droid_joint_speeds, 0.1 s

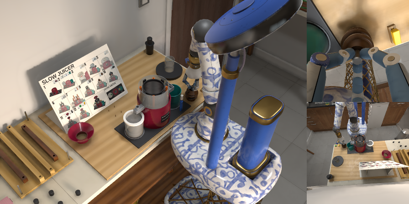R joints 3 18 -34 133 18 33 92, 331 -182 98, 0 0 -100, -80 -60 0, 11, tips 0 -14 146, 11 6 146, -12 6 146. Torso joints 589. Base. Camera -516 971 1433, 49 -50 -72, -71 -71 0

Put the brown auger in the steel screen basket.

[0.00, 0.00, 0.00, 0.00, 0.00, 0.00, 0.00, 1.00, 0.000, 0.000, 0.000, 0.000, 0.000, 0.000, 0.000, 0.000, 0.000, 0.000, 0.000, 0.000, 0.00]
